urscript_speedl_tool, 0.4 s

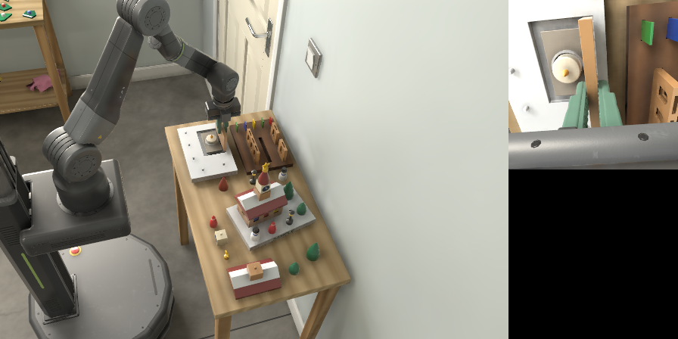R -24 1185 1153, 0 100 0, 96 0 29, 10. Base. Camera 1273, 6 77 64, 100 -7 0

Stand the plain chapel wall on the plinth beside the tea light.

speedl(in_tool([0.001, 0.000, 0.019, 0.00, 0.00, 0.00]), a=5)
rq_move(239)
set_base([0.000, 0.000, 0.000])
